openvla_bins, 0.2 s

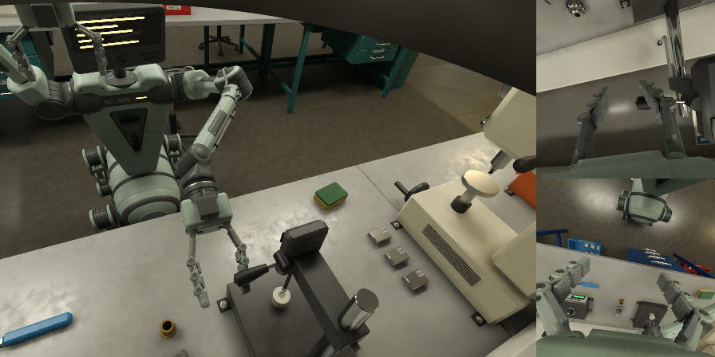R -418 -215 648, -13 69 71, 89 -22 39, 116. L -70 184 510, 31 88 -36, 92 -18 34, 61. Camera 736, 13 -69 -71

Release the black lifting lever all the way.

128 128 128 128 128 128 255 127 124 123 128 128 128 134
